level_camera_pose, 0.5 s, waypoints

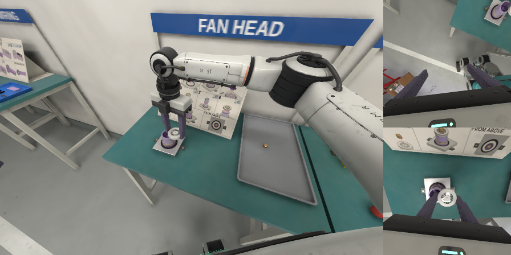R -65 372 346, 1 100 -1, 86 -1 -50, 59. L -391 186 87, 0 100 0, 99 0 17, 128. Base. Head -10 45. Camera 1270, 0 71 71, 100 0 0
R484593337501600499586499450059 L402546272500600500599500517128 B500500500 E500500

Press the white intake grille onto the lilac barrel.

R475595341500600500587500450047
